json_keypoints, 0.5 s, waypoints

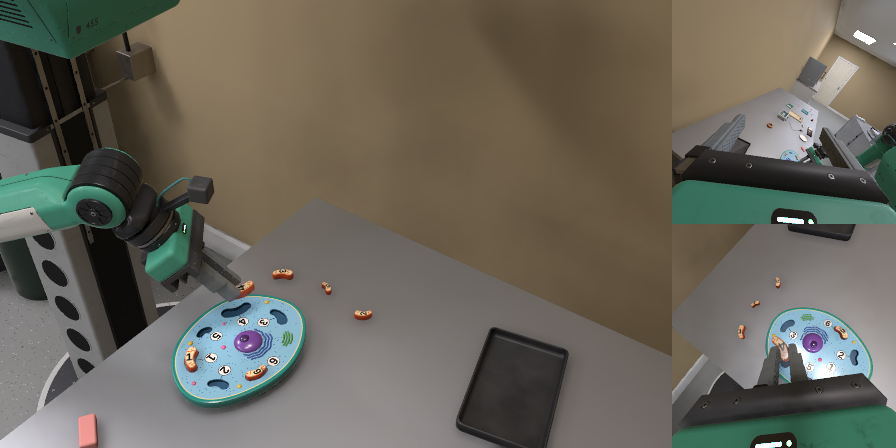R 393 -178 78, 50 34 -80, 57 -82 1, 14. L 640 192 513, 16 -98 -15, -94 -19 28, 110. Camera 826 -674 693, -38 69 -62, 88 48 0
{"right": {"points": [333.2, -218.0, 173.5, 383.3, -163.6, 77.5, 402.7, -191.9, 77.7]}, "left": {"points": [621.6, 309.3, 531.1, 579.3, 179.5, 531.2, 701.4, 204.8, 494.4]}}

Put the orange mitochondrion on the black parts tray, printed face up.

{"right": {"points": [514.3, -175.2, 190.1, 578.2, -140.9, 94.0, 585.6, -159.5, 94.3]}, "left": {"points": [622.8, 309.2, 530.6, 580.4, 179.4, 530.7, 702.5, 204.7, 493.8]}}
